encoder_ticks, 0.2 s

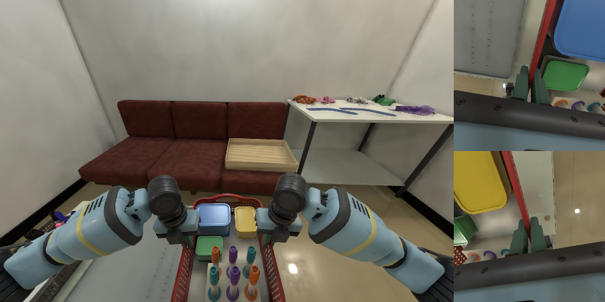R joints 95 30 -58 104 67 -102 63, 526 -125 241, -1 12 -99, -1 -99 -12, 7. L joints 98 32 -64 104 69 -97 64, 525 119 236, 0 -13 -99, 0 -99 13, 7. Torso joints 207. Base. Head 0 30. Camera 269 -1 709, 86 0 -50, 0 -100 0
3126,2389,1383,3227,2809,887,2760,7,3163,2409,1319,3232,2838,948,2778,7,207,0,0,2048,2048,2389

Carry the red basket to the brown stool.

3131,2385,1377,3226,2802,877,2770,0,3169,2402,1313,3227,2836,936,2782,0,207,-46,2,2083,2048,2390
